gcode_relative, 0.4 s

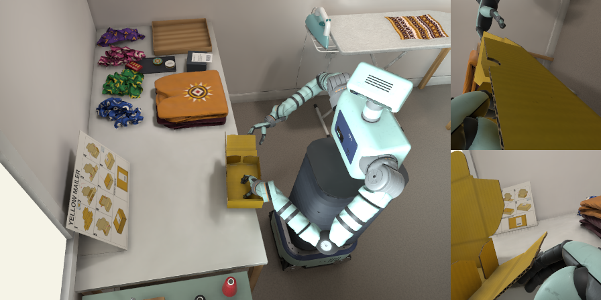R 385 -224 35, 32 84 -44, 95 -27 18, 31, tips 12 18 105, 17 61 105, 3 62 106. L 486 16 14, 46 -8 -89, 9 99 -4, 55, tips 9 -5 104, 15 -72 105, 3 -73 105. Base. Camera 754 755 1368, -13 -57 -81, -99 16 4

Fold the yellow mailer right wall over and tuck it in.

T1 G91 G1 X24.6 Y15.5 Z29.9 A-15.3 B-3.8 C18.8 S31.7
T2 G91 G1 X0.1 Y-0.4 Z0.0 A0.0 B0.0 C0.0 S53.3
